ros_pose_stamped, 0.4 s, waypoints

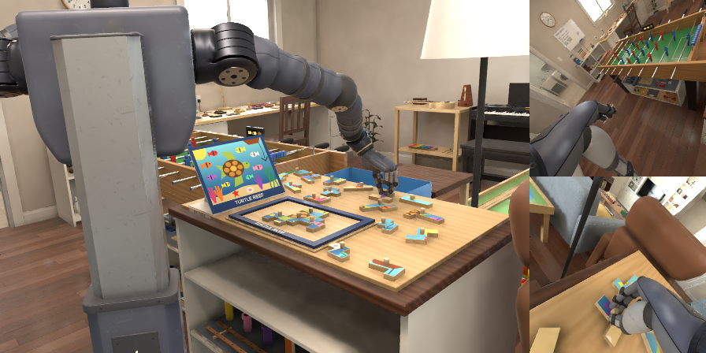R 416 -714 39, 0 0 -100, -61 -79 0, 4, tips 15 37 125, 24 57 126, 6 56 126, -10 40 66, -21 39 59. L 540 219 387, 0 0 -100, -100 0 0, 96, tips 15 12 123, 21 -106 124, 4 -106 125, -13 -107 122, -28 -104 102. Base. Camera -908 -139 473, 96 -14 -25, -16 -99 -5
right_pose: {position: {x: 0.4156, y: -0.7136, z: 0.0393}, orientation: {x: 0.946, y: -0.325, z: 0.002, w: 0.002}}
right_gripper: {position: 0.0043}
right_thumb: {thumb_x: 0.0149, thumb_y: 0.0373, thumb_z: 0.1252}
right_index: {index_x: 0.0240, index_y: 0.0574, index_z: 0.1258}
right_middle: {middle_x: 0.0059, middle_y: 0.0559, middle_z: 0.1256}
right_ring: {ring_x: -0.0099, ring_y: 0.0403, ring_z: 0.0660}
right_little: {little_x: -0.0214, little_y: 0.0395, little_z: 0.0592}
left_pose: {position: {x: 0.5397, y: 0.2188, z: 0.3875}, orientation: {x: 0.707, y: -0.707, z: 0.000, w: 0.000}}
left_gripper: {position: 0.0960}
left_thumb: {thumb_x: 0.0151, thumb_y: 0.0120, thumb_z: 0.1231}
left_index: {index_x: 0.0211, index_y: -0.1057, index_z: 0.1242}
left_middle: {middle_x: 0.0040, middle_y: -0.1062, middle_z: 0.1253}
left_ring: {ring_x: -0.0125, ring_y: -0.1069, ring_z: 0.1215}
left_little: {little_x: -0.0281, little_y: -0.1044, little_z: 0.1022}
base: {forward: 0.0000, left: 0.0000, turn_left: 0.000}

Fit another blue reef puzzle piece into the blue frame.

right_pose: {position: {x: 0.4058, y: -0.6984, z: 0.0797}, orientation: {x: 0.945, y: -0.328, z: 0.001, w: 0.001}}
right_gripper: {position: 0.0000}
right_thumb: {thumb_x: 0.0149, thumb_y: 0.0419, thumb_z: 0.1236}
right_index: {index_x: 0.0231, index_y: 0.0552, index_z: 0.1249}
right_middle: {middle_x: 0.0059, middle_y: 0.0548, middle_z: 0.1250}
right_ring: {ring_x: -0.0099, ring_y: 0.0403, ring_z: 0.0630}
right_little: {little_x: -0.0214, little_y: 0.0395, little_z: 0.0572}
left_pose: {position: {x: 0.5400, y: 0.2189, z: 0.3873}, orientation: {x: 0.707, y: -0.707, z: 0.000, w: 0.000}}
base: {forward: 0.0004, left: 0.0000, turn_left: 0.001}
